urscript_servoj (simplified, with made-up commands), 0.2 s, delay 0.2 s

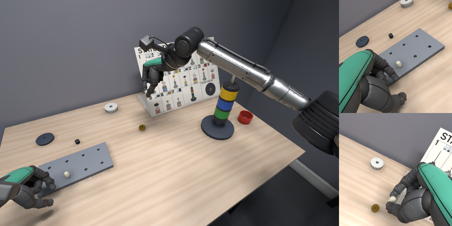R joints 84 38 -64 90 71 -65 36, 618 -63 956, -8 29 -96, 95 31 1, 2, tips 15 34 124, 16 56 126, 7 45 64, -10 42 57, -21 41 52. L joints 73 92 -88 143 36 -46 82, 396 217 826, 3 -29 -96, -100 -9 0, 13, tips 15 -27 125, 15 -66 125, 7 -44 74, -10 -40 66, -22 -39 59. Torso joints 201. Base. Head -14 31. Camera 165 -21 1256, 73 -20 -66, -23 -97 4
right: servoj([1.4657, 0.6573, -1.1213, 1.5656, 1.2321, -1.1306, 0.6260])
right: rq_move(251)
right: set_thumb([0.015, 0.034, 0.124])
right: set_index([0.016, 0.056, 0.126])
right: set_middle([0.007, 0.045, 0.064])
right: set_ring([-0.010, 0.042, 0.057])
right: set_little([-0.021, 0.041, 0.052])
left: servoj([1.2731, 1.6088, -1.5373, 2.4957, 0.6360, -0.7981, 1.4356])
left: rq_move(220)
left: set_thumb([0.015, -0.027, 0.125])
left: set_index([0.015, -0.066, 0.125])
left: set_middle([0.007, -0.044, 0.074])
left: set_ring([-0.010, -0.040, 0.066])
left: set_little([-0.022, -0.039, 0.059])
set_torso([0.201])
set_base([0.000, 0.000, 0.0000])
set_head([-0.2361, 0.5429])

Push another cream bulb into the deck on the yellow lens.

right: servoj([1.5262, 0.7367, -1.0214, 1.4052, 1.3746, -1.2217, 0.3973])
right: rq_move(255)
right: set_thumb([0.016, 0.041, 0.122])
right: set_index([0.017, 0.049, 0.123])
right: set_ring([-0.010, 0.043, 0.057])
left: servoj([1.2733, 1.6082, -1.5372, 2.4959, 0.6359, -0.7994, 1.4357])
left: rq_move(221)
left: set_index([0.016, -0.066, 0.125])
left: set_little([-0.021, -0.039, 0.059])
set_base([0.000, 0.000, 0.0003])
